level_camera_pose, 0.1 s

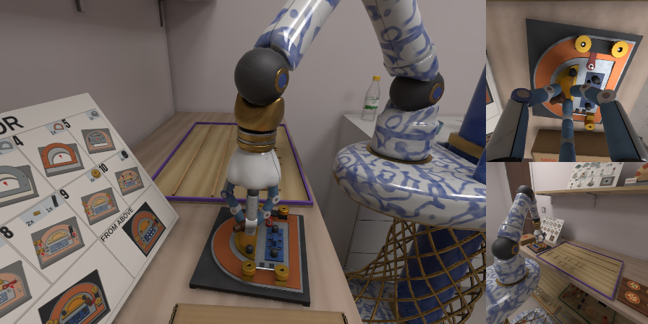R 15 291 369, -4 100 2, 85 5 -53, 17, tips 0 -19 145, 12 7 144, -15 10 145. Base. Camera 348, 0 42 91, 100 -1 0
R504573342496600502585505447017t500500500i500500500m500500500 B500500500

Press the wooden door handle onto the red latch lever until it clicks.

R504571342496600502585505447017t500501500i501500500m501499499
